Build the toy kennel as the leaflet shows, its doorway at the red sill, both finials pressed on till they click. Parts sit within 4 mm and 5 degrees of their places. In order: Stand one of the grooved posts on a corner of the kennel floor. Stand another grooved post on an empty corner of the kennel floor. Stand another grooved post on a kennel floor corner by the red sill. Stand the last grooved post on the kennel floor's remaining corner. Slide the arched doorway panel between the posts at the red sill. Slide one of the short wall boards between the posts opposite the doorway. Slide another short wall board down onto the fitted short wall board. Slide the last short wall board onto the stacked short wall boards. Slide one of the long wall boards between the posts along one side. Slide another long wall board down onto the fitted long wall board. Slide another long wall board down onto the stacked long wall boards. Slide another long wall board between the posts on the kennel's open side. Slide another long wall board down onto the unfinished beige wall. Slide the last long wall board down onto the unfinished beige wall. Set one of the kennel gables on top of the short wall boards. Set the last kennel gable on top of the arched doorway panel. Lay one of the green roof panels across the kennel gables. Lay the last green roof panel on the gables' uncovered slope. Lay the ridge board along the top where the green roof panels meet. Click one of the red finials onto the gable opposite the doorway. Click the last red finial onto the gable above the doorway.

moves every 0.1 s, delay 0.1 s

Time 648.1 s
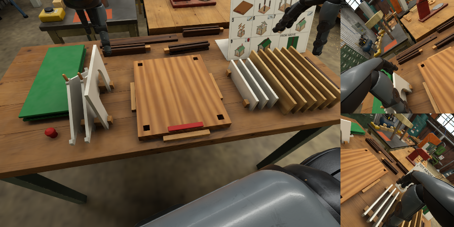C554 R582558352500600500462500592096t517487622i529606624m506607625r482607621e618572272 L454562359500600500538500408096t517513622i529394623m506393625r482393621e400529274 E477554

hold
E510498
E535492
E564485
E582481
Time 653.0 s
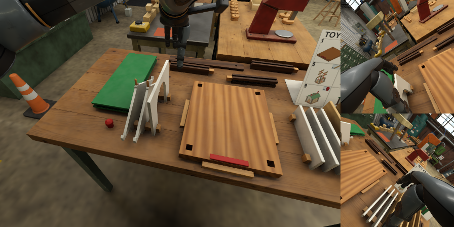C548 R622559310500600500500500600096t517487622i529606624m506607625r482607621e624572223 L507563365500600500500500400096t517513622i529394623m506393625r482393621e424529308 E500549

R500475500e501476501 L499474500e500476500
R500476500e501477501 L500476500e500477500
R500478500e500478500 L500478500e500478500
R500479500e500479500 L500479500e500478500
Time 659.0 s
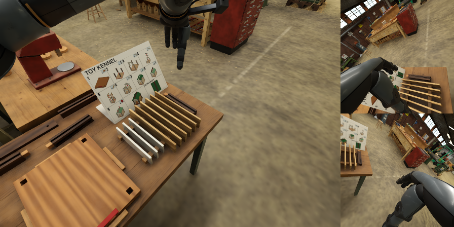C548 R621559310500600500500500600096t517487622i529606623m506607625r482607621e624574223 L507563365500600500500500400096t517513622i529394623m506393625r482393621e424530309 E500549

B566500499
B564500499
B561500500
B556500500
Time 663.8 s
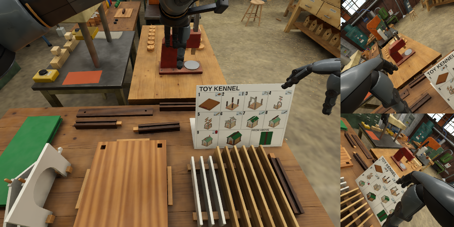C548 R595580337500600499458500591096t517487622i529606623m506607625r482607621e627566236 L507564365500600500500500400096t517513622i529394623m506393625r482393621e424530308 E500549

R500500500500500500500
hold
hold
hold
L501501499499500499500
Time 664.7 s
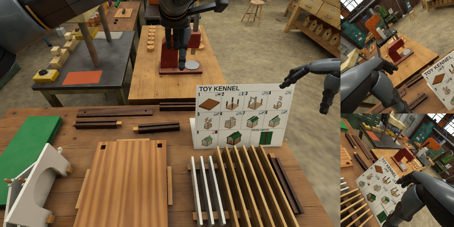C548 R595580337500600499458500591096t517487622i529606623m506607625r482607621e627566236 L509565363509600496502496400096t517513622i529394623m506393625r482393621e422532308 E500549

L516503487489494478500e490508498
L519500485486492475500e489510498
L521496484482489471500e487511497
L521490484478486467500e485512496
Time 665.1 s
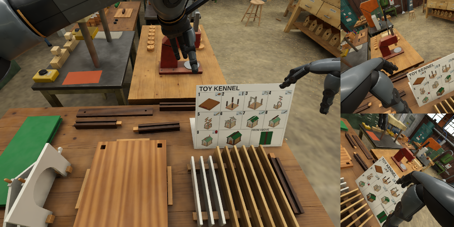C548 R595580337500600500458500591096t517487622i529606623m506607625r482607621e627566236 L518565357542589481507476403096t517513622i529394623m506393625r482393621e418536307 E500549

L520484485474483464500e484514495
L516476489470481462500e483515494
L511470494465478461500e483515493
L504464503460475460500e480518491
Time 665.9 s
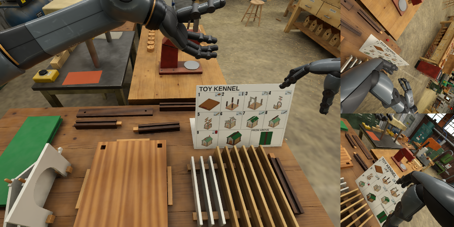C548 R595580337500600499458500591096t517487622i529606623m506607625r482607621e627566236 L525536359597475506476405479096t517513622i529394623m506393625r482393621e402548300 E500549

L451485550442471457500e480515484
L442500553441472457500e480514482
L435515553440472457500
L430530550440471457500
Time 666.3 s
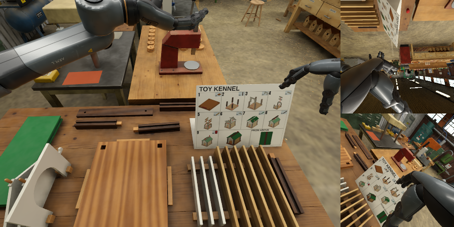C548 R595580337500600499458500591096t517487622i529606623m506607625r482607621e627566236 L501531383555460574421445529096t517513622i529394623m506393625r482393621e394554293 E500549

L428544542442471458500
L428557533444471458500
L431565522446470459500
L436570510449470462500
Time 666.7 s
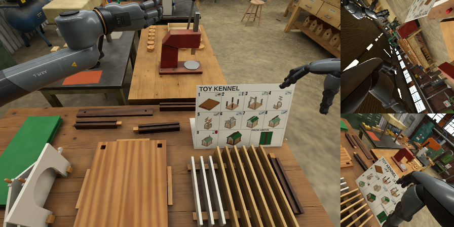C548 R595580337500600499458500591096t517487622i529606623m506607625r482607621e627566236 L469554401508522597403523503096t517513622i529394623m506393625r482393621e387558285 E500549

L441572499452470464500e487505481
L448571489456470467500e489508482
L456568481460470471500e490504483
L462562476463471475500e492502486
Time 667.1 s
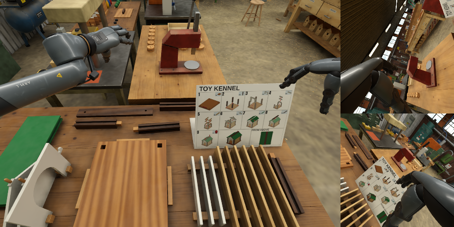C548 R595580337500600500458500591096t517487622i529606623m506607625r482607621e627566236 L445586398499579561436547439096t517513622i529394623m506393625r482393621e382560277 E500549

L468555473467474478500e493499488
L474547472471476482500e494499489
L478539473475479486500
L483531475480482488500
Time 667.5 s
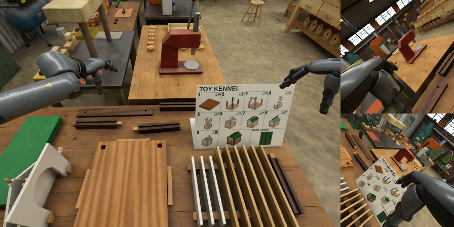C548 R595580337500600499458500591096t517487622i529606623m506607625r482607621e627566236 L432610385512597520479522405096t517513622i529394623m506393625r482393621e380560272 E500549

L488524479484486491500
L492517484488490494500
L495510491492493497500
L498504496
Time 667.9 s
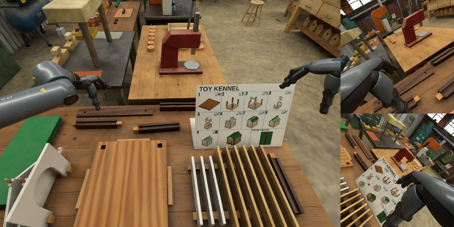C548 R595580337500600499458500591096t517487622i529606623m506607625r482607621e627566236 L428619376522598502500502400096t517513622i529394623m506393625r482393621e379559269 E500549

L500501499
hold
hold
L490506501500500499500t500497501i500503501m500503500r500503500
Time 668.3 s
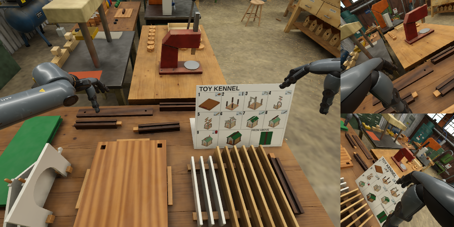C548 R595580337500600499458500591096t517487622i529606623m506607625r482607621e627566236 L428620376522598500501500400096t517513622i529394623m506393625r482393621e378560269 E500549

L480513503500500498500t500492502i499508501m500509500r501509500
L471520504500500498500t500489501i499511501m500512500r501512500
R499500500 L465525504500500497500t500489501i499512500m500512500r501512500
L461528504500500497500t500489500i499511500m500512500r501512500
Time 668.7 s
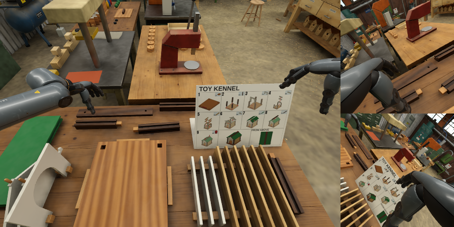C548 R595580337500600500458500591096t517487622i529606623m506607625r482607621e627566236 L416628377526597500501500400079t517501624i528406625m506405625r483406621e378561268 E500549

L460528505500500497500t500489500i499511500m500512500r501512500
L460528505500500497500t500489500i499510500m500511500r501510500
L460528505501499497500t500496500i500504500m500505500r500505500
L460528505501499497500t500497500i500503500m500503500r500503500
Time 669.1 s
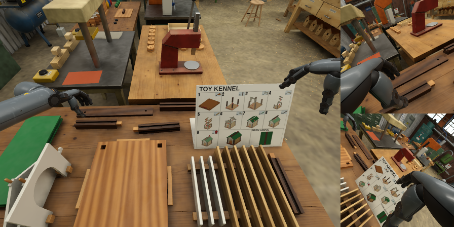C548 R595580337500600500458500591096t517487622i529606623m506607625r482607621e627566236 L399640379531595501501500400055t517490624i527418625m506418625r484418621e380566270 E500549

L462528505500500497500t500497500
L471530504
L482531503500500499500t500492499i500505499m500503499
L494527501t500499500i500501500m500501500
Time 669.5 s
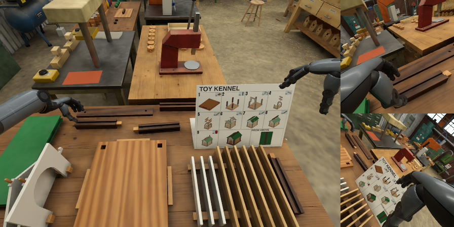C548 R595580337500600500458500591096t517487622i529606623m506607625r482607621e627566236 L387653381534594500501500400049t517486624i526421625m506420624r484419621e386576275 E500549

L501521500
L502512500
Li500499500
L500500500
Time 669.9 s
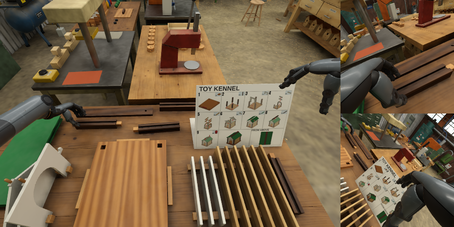C548 R595580337500600499458500591096t517487622i529606623m506607625r482607621e627566236 L387659381534594501502500400049t517486624i527421625m506420625r484419621e388580277 E500549

hold
L500501500
L502507500
L504514500e506504504
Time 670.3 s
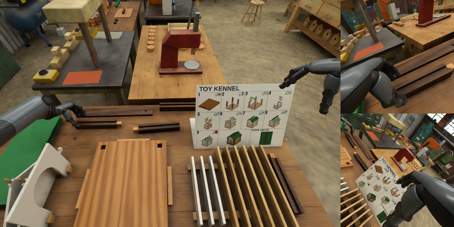C548 R595580337500600499458500591096t517487622i529606623m506607625r482607621e627566236 L388660381534594501502500400050t517486624i527420625m506420625r484419621e389580277 E500549

L505517500500499500500
L505515500
L504512500
L504509500
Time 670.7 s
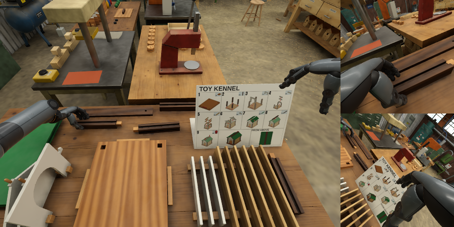C548 R595580337500600499458500591096t517487622i529606623m506607625r482607621e627566236 L390667381534594501502500400050t517486624i527420625m506420625r484419621e392583279 E500549

L502505500
hold
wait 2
Lt500495500i500505500m500505500r500505500
hold
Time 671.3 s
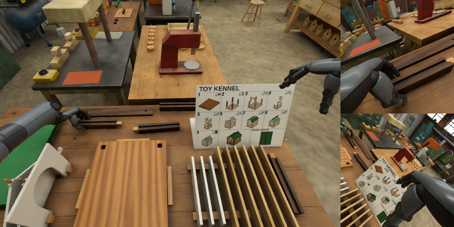C548 R595580337500600499458500591096t517487622i529606623m506607625r482607621e627566236 L390668381534594501502500400049t517486624i527420625m506420625r484420621e392584279 E500549

Lt500495500i500505500m500505500r500505500
Lt500496500i500505500m500505500r500505500
Lt500496500i500505500m500505500r500505500
Lt500496500i500502500m500505500r500505500
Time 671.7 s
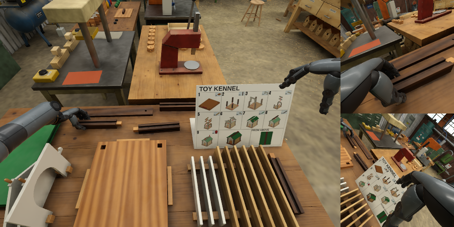C548 R595580337500600499458500591096t517487622i529606623m506607625r482607621e627566236 L390668381534594501502500400037t517480624i526427625m506427625r485427621e392584279 E500549

Lt500495500i500499500m500505500r500505500
Lt499500500m500502500r500505500
Lt501484496i499510498m500504498r500503499
Lt503467489i498520495m500508497r500505499
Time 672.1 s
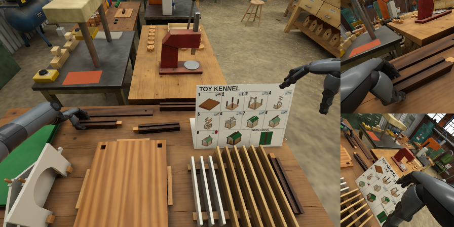C548 R595580337500600499458500591096t517487622i529606623m506607625r482607621e627566236 L390668381534594501502500400033t517479624i526427625m506431625r486432621e392584279 E500549

Lt505456480i498525492m500512495r500507498
Lt505458481
Lt505458481i498526491m500514495
hold
hold
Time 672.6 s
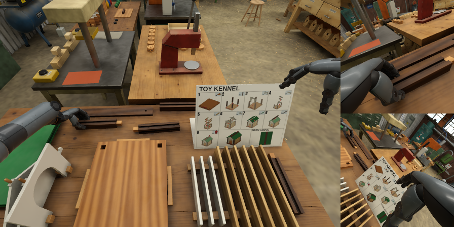C548 R595580337500600499458500591096t517487622i529606623m506607625r482607621e627566236 L390668381534594501502500400028t517475623i526430625m506432625r485431621e392584279 E500549

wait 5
L500494500
L500484500
L500472500501501500500
L500462499502503502500
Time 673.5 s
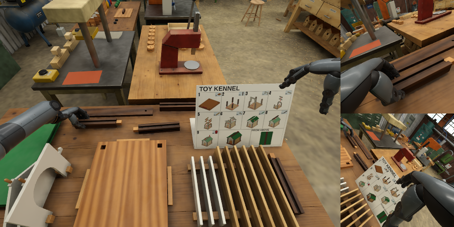C548 R595580337500600499458500591096t517487622i529606623m506607625r482607621e627566236 L390664381534594501502500400028t517475623i526430625m506432625r485432621e389580277 E500549

L503461498504505504500
L505466496506509507500e483476487
L507472495507512510500e486479487
L507473496508513510500e489483487
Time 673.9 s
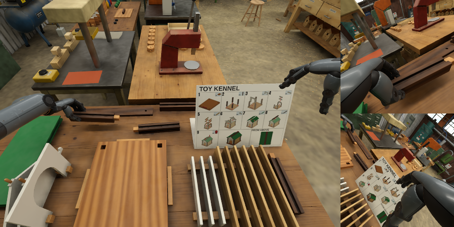C548 R595580337500600499458500591096t517487622i529606623m506607625r482607621e627566236 L391649381526597505492507401028t517475623i526430625m506432625r485432621e381570271 E500549

L508475495508513510500
L507474495508513510500
L507474495508513510500
L507474495508513510500
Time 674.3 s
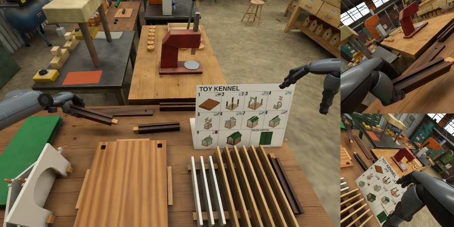C548 R595580337500600499458500591096t517487622i529606623m506607625r482607621e627566236 L394638379511598513471516406028t517475623i526430625m506432625r485432621e378564265 E500549

L507475495508512510500
L507474495508512511500
L507474495508513511500
L507474495508513510500
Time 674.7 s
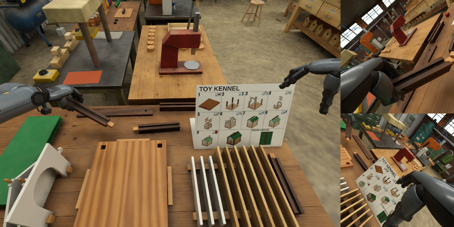C548 R595580337500600499458500591096t517487622i529606623m506607625r482607621e627566236 L396627377498597524451520415028t517475623i526430625m506432625r485432621e375557260 E500549

L507475495508513510500
L507476495508512510500
L508478494508512510500
L510482491508513510500
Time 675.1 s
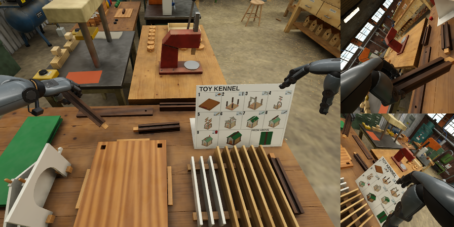C548 R595580337500600499458500591096t517487622i529606623m506607625r482607621e627566236 L399617375489592538433521429028t517475623i526430625m506432625r485432621e374551256 E500549

L513487489508513510500
L516492488508512511500
L519495486508512511500
L520499484507513510500
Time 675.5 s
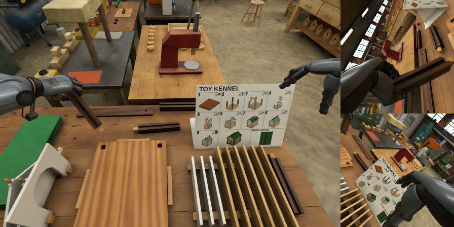C548 R595580337500600499458500591096t517487622i529606623m506607625r482607621e627566236 L404611371483584551418517445028t517475623i526430625m506432625r485432621e373545252 E500549

L521501484508513510500
L522501484508512511500
L522501483508513511500
L522501483508513510500
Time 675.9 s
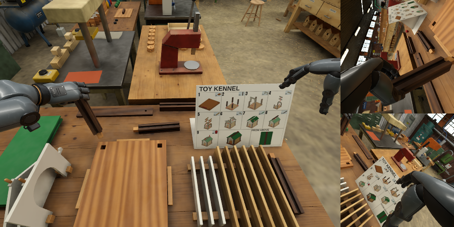C548 R595580337500600499458500591096t517487622i529606623m506607625r482607621e627566236 L413611365481574564407508463028t517475623i526430625m506432625r485432621e373543248 E500549

L522501483508513510500
L523502483508513511500
L522501483508513511500
L521501483508513510500
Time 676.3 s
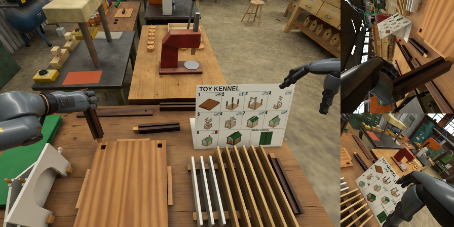C548 R595580337500600499458500591096t517487622i529606623m506607625r482607621e627566236 L423611358483562576402495482028t517475623i526430625m506432625r486432621e372545243 E500549

L519504485508512510500
L517509487507510509500
L512514491504507506500
L505519496502504503500
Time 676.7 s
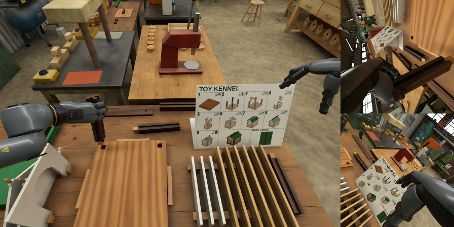C548 R595580337500600499458500591096t517487622i529606623m506607625r482607621e627566236 L431614352488552585402483497028t517475623i526429625m506432625r486432621e371551241 E500549

L502516499
L501508499
L500502499
hold
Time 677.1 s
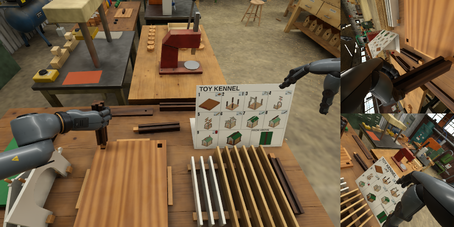C548 R595580337500600499458500591096t517487622i529606623m506607625r482607621e627566236 L432619352489551586402481499028t517475623i526429625m506432625r486432621e372556240 E500549

hold
L500499500
hold
L499499500
Lt506458481m500514494
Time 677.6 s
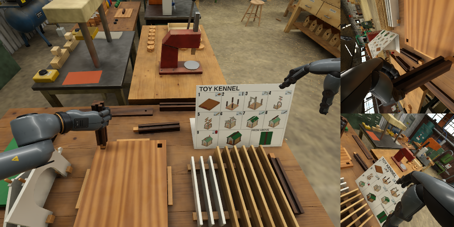C548 R595580337500600499458500591096t517487622i529606623m506607625r482607621e627566236 L432619352489551586402481499028t517475623i526429625m506432625r486432621e372555241 E500549

hold
hold
L500501500500500501500
L499503500501501502500
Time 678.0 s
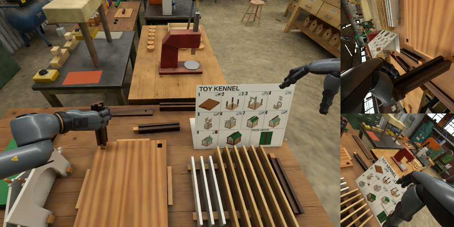C548 R595580337500600499458500591096t517487622i529606623m506607625r482607621e627566236 L431619352489551586402481499028t518475623i526429625m506432625r486433621e371555241 E500549

L499504500501501502500
L499505499501500502500
L499504499
L500504500
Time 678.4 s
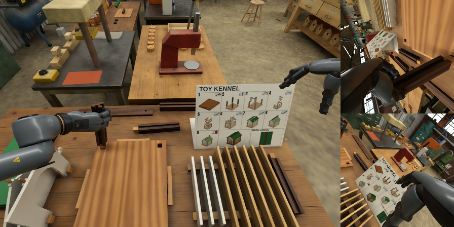C548 R595580337500600499458500591096t517487622i529606623m506607625r482607621e627566236 L431621352488549586402478499028t518475623i526429625m506432625r486433621e372558240 E500549

L501503501
L501502502
L502501502
L503500502
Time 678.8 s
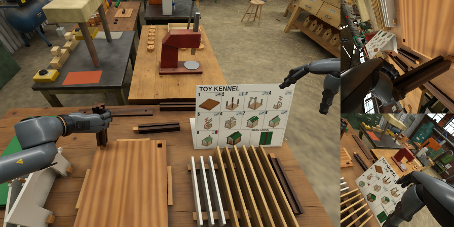C548 R595580337500600499458500591096t517487622i529606623m506607625r482607621e627566236 L431622352488549586402478499028t518475623i526429625m506432625r486433621e372559241 E500549

L503500502
L501501500501501499500
L495501494504501496500
L488502486507500492500
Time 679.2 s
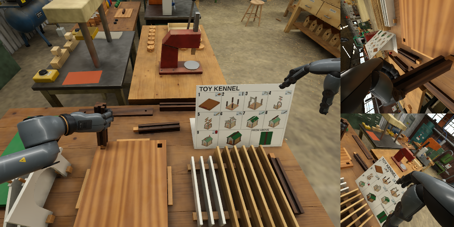C548 R595580337500600499458500591096t517487622i529606623m506607625r482607621e627566236 L432622353489548587402479500028t517475623i526430624m506432625r486433621e372561239 E500549

L483504480510500490500
L480505479512500489500
L485505484509499492500
L491506491505499495500
